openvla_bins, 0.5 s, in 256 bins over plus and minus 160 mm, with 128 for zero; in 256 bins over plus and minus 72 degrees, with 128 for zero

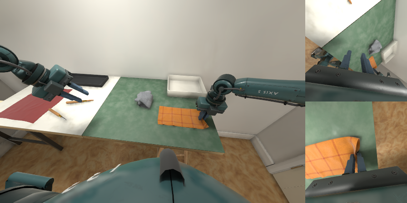R 253 83 521, -5 70 71, 99 13 -6, 9. L -289 -23 415, 40 40 83, 68 -73 2, 30. Base. Camera 1176, 0 -72 -70

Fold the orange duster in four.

115 112 115 128 130 126 1 128 128 128 128 128 128 69 128 128 128
